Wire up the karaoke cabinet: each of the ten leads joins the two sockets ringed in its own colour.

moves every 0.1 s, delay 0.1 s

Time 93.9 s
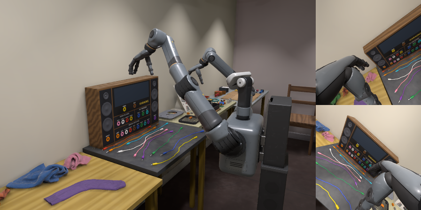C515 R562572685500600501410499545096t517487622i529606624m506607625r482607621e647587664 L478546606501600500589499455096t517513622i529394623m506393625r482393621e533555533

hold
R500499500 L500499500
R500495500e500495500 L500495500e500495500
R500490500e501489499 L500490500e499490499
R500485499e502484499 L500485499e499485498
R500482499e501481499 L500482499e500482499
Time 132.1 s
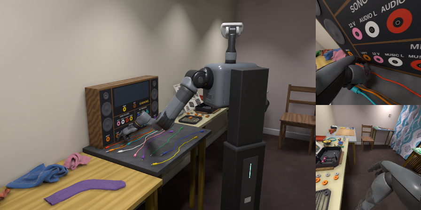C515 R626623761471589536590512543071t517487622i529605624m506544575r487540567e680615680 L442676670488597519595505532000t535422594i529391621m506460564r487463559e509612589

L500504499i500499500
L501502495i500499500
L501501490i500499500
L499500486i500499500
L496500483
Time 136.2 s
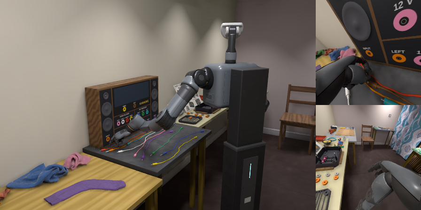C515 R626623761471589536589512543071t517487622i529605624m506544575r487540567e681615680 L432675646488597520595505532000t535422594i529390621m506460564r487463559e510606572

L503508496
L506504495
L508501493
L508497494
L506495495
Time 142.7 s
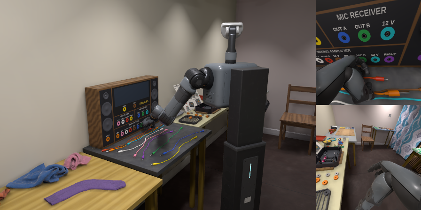C515 R626623761471589536589511543071t517487622i529605624m506544575r487540567e680615680 L481673729517589542598488485010t517472607i526435608m506456575r487460566e513615617

L503510511500501500500t500498499i500503499m500500499r500500499
L502511509t499502501i500498501m500500501r500500501
L501511505t500501500
L500509502
L499508501
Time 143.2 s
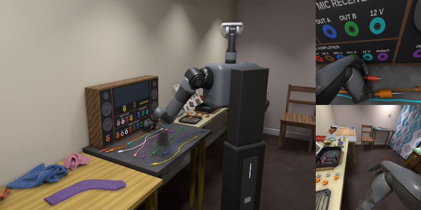C515 R626623761471589536590512543071t517487622i529605624m506544575r487540567e680614680 L483679735517589542598489484008t517471608i525437609m506456575r487460567e516615624

L499507501i500498500
Li500498500
R499501501 L499506501
Li500497500
R499500502 Lt499501500
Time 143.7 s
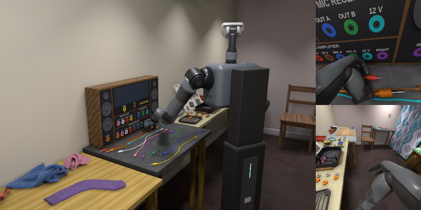C515 R627623761471589536589512543071t517487622i529605624m506544575r487540567e681615680 L483679735516590542598490485009t518471607i525436609m506456575r487460567e516615625

Lt499501501
L499505501r500500499
L499504501t500498501i500501501
Lt500496501i500504501
Lt500496500i500504500
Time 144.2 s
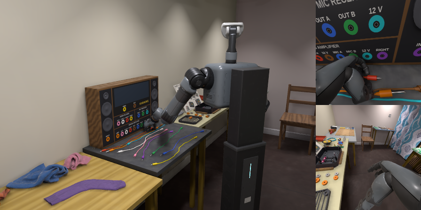C515 R627622761471589536589512543071t517487622i529605624m506544575r487540567e681615680 L483679735516590541598490485009t517472607i525437609m506456575r487459567e516615625

Li500505500
Lt500498500i500505500r500500501
Lt500498500i500503500
Lt500500499i500502499m500500499
Lt500497498i500505497m500500498r500499499
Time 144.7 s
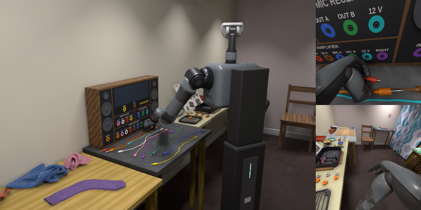C515 R627622761471589536589512543071t517487622i529605624m506544575r487540567e681614680 L483679735516590541598489484003t518468608i525442610m506456575r487460566e516614625

Lt500494498i499507496m500500497r500500497
L500504500m500500497
Lm500500497r500500497
Lm500500497r500500497
Lm500500497r500500497
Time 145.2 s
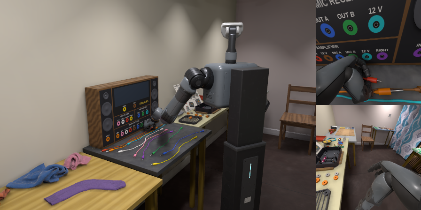C515 R627622761471589536590512543071t517487622i529605624m506544575r487540567e681614680 L483679735517590541598489484001t517468607i525444608m506456572r487460564e516614625

Lm500500497r500500497
hold
L500503499t501492498i499507497m500500497r500500497
L503498497t502489496i499510495m500500497
L506492495t502488495m500500497r500499497e496501491
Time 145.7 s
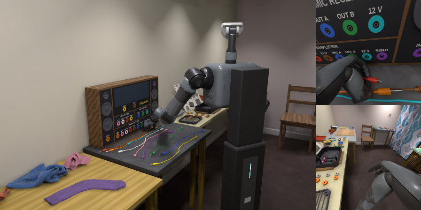C515 R627622761471589536590512543071t517487622i529605624m506544575r487540567e681614680 L483679735517589541598489484001t517468607i525444608m506456568r487459561e516614625

L509483493501494499500t502490496m500499498e498502490
L512477492501488498500t502493497i499506497m500499498r500499498
R500500499 L513475491501484498500t503494498r500499499
L512476490501482498500t503493497r500499499
L510477487501481498500t503491497i500508496
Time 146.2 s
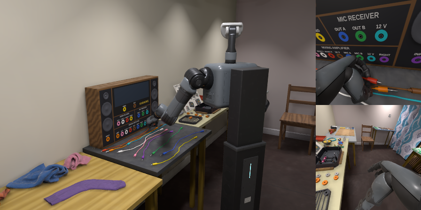C515 R626622761471589536590511543071t517487622i529605624m506544575r487540567e680614680 L488670731512589545599487499001t516467607i525445609m506455563r487458557e517616620

L507478484501481498500t502490496i499509495
L504480481501481498500t503489495i499510494
L502483478501481498500t503488494i499511493e508505495
L498487477502482498500
L495490475502481498500
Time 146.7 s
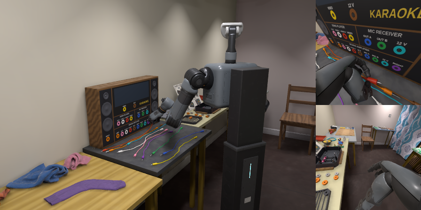C515 R626623761472589535590511543071t517487622i529605624m506544575r487540567e680615680 L491660723500587549594483531000t515467607i525445609m506455563r486457556e523620618

L493494474502481498500
L491497474502481498500
L490499475502481499500
L489501476501482499500
R501500500 L488502477502482499500t503493498i499507496e505502496
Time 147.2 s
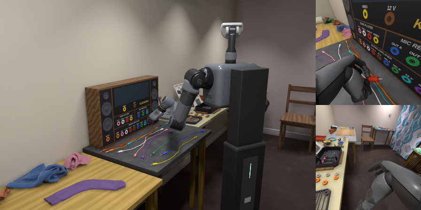C515 R626623761471589535589512543071t517487622i529605624m506544575r487540567e680615680 L486655708484585550574477563000t515462605i524448607m506455563r486457556e529623614

L487503477502482499500t503497500i500504498e504502495
L487503477502482499500i500504499e505502497
L486504477502481500500
R499500500 L484506478502481500500t502496499
L483509481503481500500i500505498
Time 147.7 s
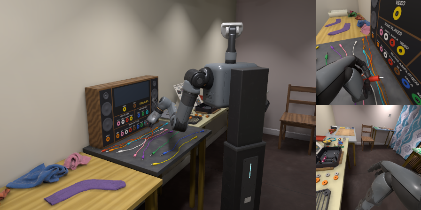C515 R627623761471589535589512543071t517487622i529605624m506544575r487540567e681615680 L479657695468584545547473584000t516463607i524448609m506455563r486457556e532624611

L481512486503481500500
L480514492502482500500
L480516500502482500500
L481517507503482501500i500504498m500500502r500500501
R501500500 L481517512503483501500m500501503r500501502e504491537
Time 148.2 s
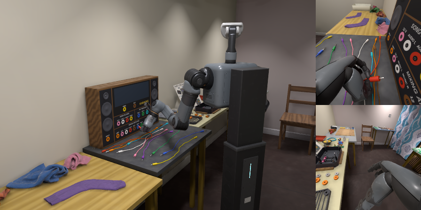C515 R626623761471589536590511543071t517487622i529605624m506544575r487540567e680615680 L469663688455582536518469593000t516464607i524448609m506455563r486457556e533624618

L481516513502486501500m500501503r500501503e515488546
L486513512501492500500m500501503r500501503e512488537
L490508509e502491521
L491503504m500500502r500500502
R499499499 L495501502500500501500m500500502
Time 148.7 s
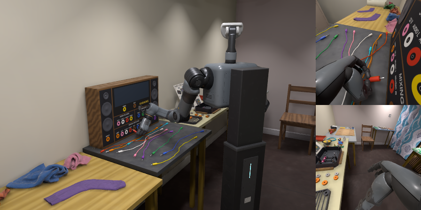C515 R627623761471589535590512543071t517487622i529605624m506544575r487540567e681615680 L459672694447581526496466594000t516463607i524448609m506456567r487459560e536618636

L497500501m500500501
hold
Lm500500499r500500499
R500500500 L500499500m500500498
hold
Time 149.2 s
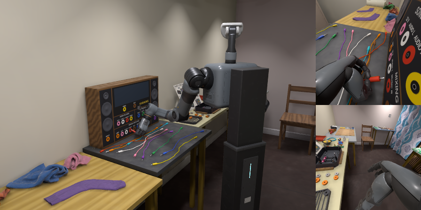C515 R626623761472589535590511543071t517487622i529605624m506544575r487540567e680615680 L457672694446580526496466594000t516463607i524448609m506456569r487458561e535617637

hold
L498502500497507498500
L497504500495514497500
L497505500494515498500
L497504500495514498500
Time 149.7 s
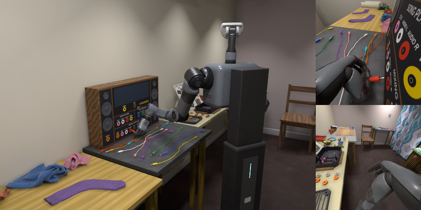C515 R626623761471589535590512543071t517487622i529605624m506544575r487540567e680615680 L457673694451582529505470595000t516463607i524448609m506456567r487458560e534617636

L498502500497509499500
L499501500498504499500
hold
hold
hold
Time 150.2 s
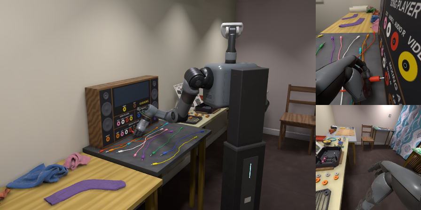C515 R626623761471589535590512543071t517487622i529605624m506544575r487540567e680615680 L456675695458585530518475595000t516463607i524448609m506456567r487458560e533618634

hold
L500500501
L499501501500500499500
L497500502
L496500502
L497500502
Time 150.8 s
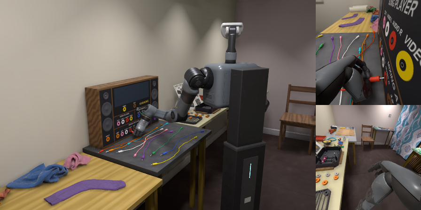C515 R626623761471589535590512543071t517487622i529605624m506544575r487540567e680615680 L455675695458586530518475595000t516463607i524448609m506456567r487458560e533617635

L498499502
L499495501501499502500
L501491499502499503500
L501489499502500503500r500500499
L500488500502501503500
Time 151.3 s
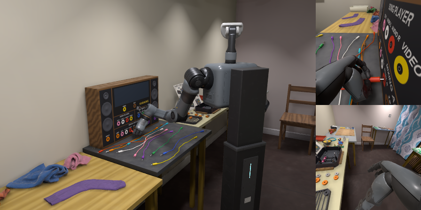C515 R626623761471589535590512543071t517487622i529605624m506544575r487540567e680615680 L455673695456584531518474595000t516463607i524448609m506456567r487458560e533618635

L499491501m500500501r500500501
R500500500 L498496502501500501500
L498498502t502495498i500505497
L498498502500500501500t502494498
Lt502493497i499506496
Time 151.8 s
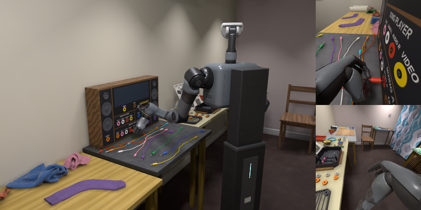C515 R627622761471589536589512543071t517487622i529605624m506544575r487540567e680615680 L455670695454583533518473594000t516464608i524448609m506456568r487458561e534619633

Lr500500499
Lt502492497i499507496m500500499
hold
Lt503491496i499509495r500500499
hold
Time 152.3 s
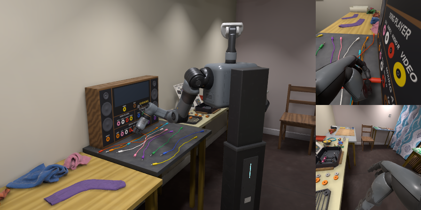C515 R626623761471589536589512543071t517487622i529605624m506544575r487540567e680615680 L455670695454583532518473595000t516463608i524448609m506456567r487458560e534618634

Lt503490495i499510494m500499498r500500498
hold
Lt503489494i499511493r500499498
Lt503488493i499512492m500500499
Lt504487493
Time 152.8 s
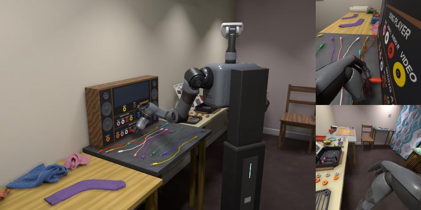C515 R626623761471589536590511543071t517487622i529605624m506544575r487540567e681615680 L455670695454583532518473595000t516463608i524448609m506455565r487458558e534618634

L498499502500499500500i499513492r500500501
L497499504500498500500t504486492i499513491m500500501
L496498505501497501500i499514491
L495498506501497501500t504485492i499514490r500501501
L494498507500497500500i499515490m500500501
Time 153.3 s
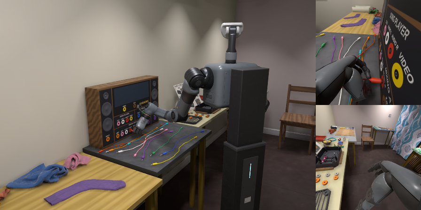C515 R627622761471589536589512543071t517487622i529605624m506544575r487540567e680615680 L454670696453583531515473595000t515462608i524448609m506455565r487458558e533617635

L493498508500497500500t505485491i499516489
L492499508501498501500
L493500507501499501500t506484491i499517488
hold
L493499508500500500500t506483490i499518487m500500499r500499499
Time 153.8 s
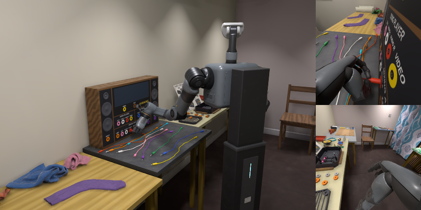C515 R627622760471589536589512543071t517487622i529605624m506544575r487540567e680615680 L453670697451582528510473596000t514461607i524448609m506455566r487459559e531615639

R498501502
hold
Lt506482489i498519485m500500499
hold
hold
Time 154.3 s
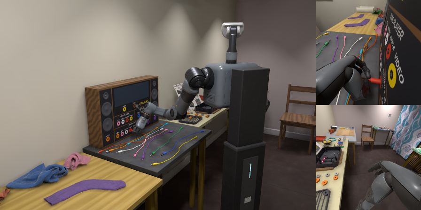C515 R627622760471589536589512543071t517487622i529605624m506544575r487540567e681615680 L453670697451583527509474596000t513457605i524448609m506455565r487458558e531615639

L497500504i498520485r500500499
L501501500t507490494i499514489m500500501r500501501
L502501500t504503499i500500496m500500506r500501505
Lt503513503i501488500m500501508r500502507
R500500500 L501497500t503515504i501486500m500501508r500502507
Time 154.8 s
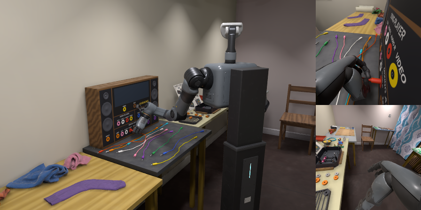C515 R626623761472589535590511543071t517487622i529605624m506544575r487540567e681615680 L453670697451582528510473596000t513458605i524449609m506456567r487459559e532616638

L500494499t503514503i501487502m500500505r500501505
L502492497t501506500i500495500r500500502
L505488496t501501499
L511482493500504500500i500501500
L516476490499508501500t500499500
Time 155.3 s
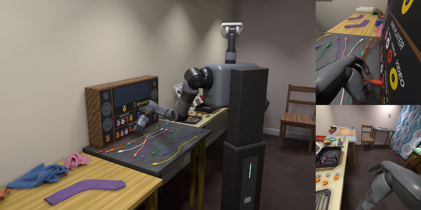C515 R626623761472589535590511543071t517487622i529605624m506544575r487540567e680615680 L455665696451582529511473596011t517473607i526434609m506456575r487460567e534617637

L519472489497512501500
L520472488496515501500
L520472488497517502500
L520472488497517502500e508510471
L520472488497517502500e505507473
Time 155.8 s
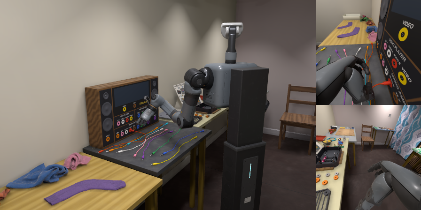C515 R626623761471589535590512543071t517487622i529605624m506544575r487540567e680615680 L465651690457583536534477591010t517472607i526435609m506456575r487460566e542624624

L519473488497517502500e505506474
L520472488497517502500e504504476
R501500500 L520472488497517502500
L518474489498516502500
L516477491498514502500
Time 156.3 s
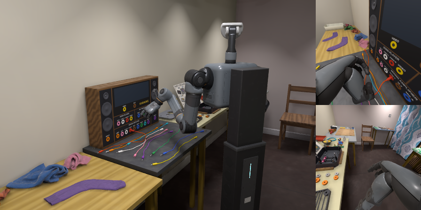C515 R627623761471589535590512543071t517487622i529605624m506544575r487540567e680615680 L478634683468584545565484575010t517472607i526435609m506456575r487460566e545627609

L512483493498510502500
L508489495499506501500
L504494498500504500500
hold
R499500500
